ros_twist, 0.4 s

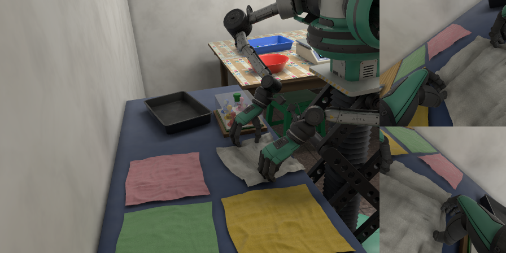R 335 -30 17, 2 7 -100, 99 14 2, 56, tips 15 12 124, 21 83 125, 4 83 125, -13 82 122, -28 85 109. L 316 177 16, 4 -8 -100, -100 -5 -3, 0, tips 16 -46 122, 20 -61 124, 4 -59 125, -12 -55 121, -27 -57 109. Base. Camera 588 973 608, -5 -90 -44, -99 11 -11

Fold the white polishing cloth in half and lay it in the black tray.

right_twist: {linear: {x: 0.000, y: 0.000, z: -0.002}, angular: {x: 0.00, y: 0.00, z: 0.00}}
right_gripper: {position: 0.048}
right_thumb: {thumb_x: 0.000, thumb_y: 0.012, thumb_z: 0.000}
right_index: {index_x: 0.001, index_y: -0.015, index_z: 0.003}
right_middle: {middle_x: 0.000, middle_y: -0.011, middle_z: 0.000}
right_ring: {ring_x: 0.000, ring_y: -0.013, ring_z: 0.000}
right_little: {little_x: 0.000, little_y: -0.010, little_z: 0.000}
left_twist: {linear: {x: 0.000, y: 0.000, z: 0.000}, angular: {x: 0.00, y: 0.00, z: 0.00}}
left_gripper: {position: 0.000}
left_thumb: {thumb_x: 0.000, thumb_y: 0.000, thumb_z: 0.000}
left_index: {index_x: 0.000, index_y: 0.000, index_z: 0.000}
left_middle: {middle_x: 0.000, middle_y: 0.000, middle_z: 0.000}
left_ring: {ring_x: 0.000, ring_y: 0.000, ring_z: 0.000}
left_little: {little_x: 0.000, little_y: 0.000, little_z: 0.000}
cmd_vel: {linear: {x: 0.000, y: 0.000}, angular: {z: 0.000}}
